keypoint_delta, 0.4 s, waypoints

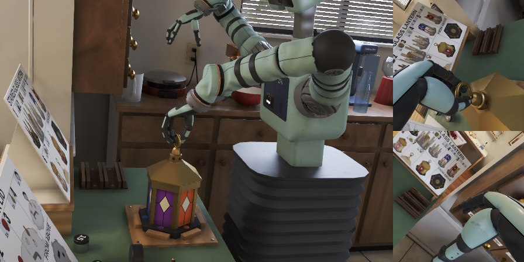R -18 201 1612, 0 100 0, -97 0 -24, 81, tips 13 -10 103, 18 89 104, 3 90 105. L -6 399 1178, 2 100 -1, 92 -2 -39, 9, tips 15 -31 103, 17 -51 105, 4 -53 105. Base. Camera 649, 3 30 95, 99 -11 0

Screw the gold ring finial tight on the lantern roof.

R500500500t500500500i500500500 L498499499486500479511500521t498505501i501497500m500499500 B500500500
